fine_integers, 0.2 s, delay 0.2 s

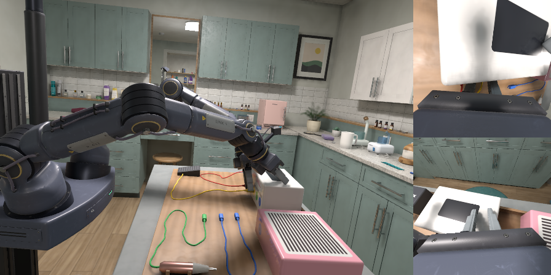R 762 -1 978, 70 27 -66, 36 -93 0, 24. L 678 87 903, 18 -39 -90, 5 -91 41, 24. Base. Camera 507 -807 1249, 0 98 -19, 100 1 8
76229,-75,97843,-26894,-5033,-12088,2447,67824,8711,90265,27164,1144,2375,2364,0,0,0

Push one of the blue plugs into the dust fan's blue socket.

72178,-1673,99655,-26484,-9604,-8482,2447,66605,10434,97332,27163,1145,2380,2364,4,-1,1
